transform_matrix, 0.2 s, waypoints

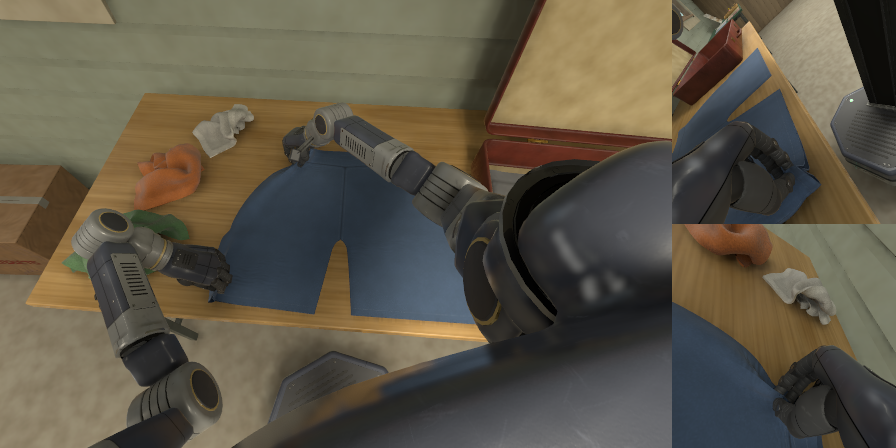R 654 -222 819, 1 -1 -100, 92 40 0, 0, tips 16 45 121, 21 59 125, 4 58 125, -13 54 122, -27 55 109. L 412 97 837, -1 -2 -100, 53 85 -3, 0, tips 17 -46 121, 21 -60 126, 5 -56 125, -13 -53 122, -27 -53 109. Base. Head -29 60. Camera 93 -33 1499, 43 -24 -87, -48 -88 0
right matrix: -0.399 0.917 0.007 0.654 0.917 0.399 -0.011 -0.222 -0.013 0.003 -1.000 0.819; gripper: 0.000; thumb: 0.016 0.045 0.121; index: 0.021 0.059 0.125; middle: 0.004 0.058 0.125; ring: -0.013 0.054 0.122; little: -0.027 0.055 0.109
left matrix: -0.849 0.529 -0.012 0.412 0.529 0.848 -0.025 0.097 -0.003 -0.027 -1.000 0.837; gripper: 0.000; thumb: 0.017 -0.046 0.121; index: 0.021 -0.060 0.126; middle: 0.005 -0.056 0.125; ring: -0.013 -0.053 0.122; little: -0.027 -0.053 0.109
base: 0.000 0.000 0.000
head: -0.497 1.051

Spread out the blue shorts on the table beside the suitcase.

right matrix: -0.416 0.909 0.015 0.653 0.909 0.416 -0.020 -0.224 -0.024 0.005 -1.000 0.830; thumb: 0.018 0.064 0.112; index: 0.020 0.044 0.119; middle: 0.004 0.051 0.122; little: -0.028 0.056 0.109
left matrix: -0.854 0.520 -0.025 0.408 0.521 0.853 -0.047 0.093 -0.004 -0.053 -0.999 0.857; thumb: 0.019 -0.064 0.112; index: 0.020 -0.042 0.118; middle: 0.005 -0.049 0.121; ring: -0.012 -0.052 0.121
head: -0.496 1.052
